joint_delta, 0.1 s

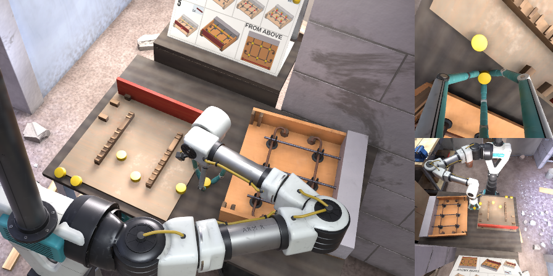R joints 91 61 -97 137 80 -85 72, 441 -211 13, 0 -1 -100, 100 8 0, 29, tips 0 -19 200, 19 11 200, -19 11 200. Torso joints 281. Base. Camera -236 -400 1243, 55 16 -82, 37 -93 6

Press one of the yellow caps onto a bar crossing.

R505502504502507496499483t500509497i489493496m512493496 B500500500
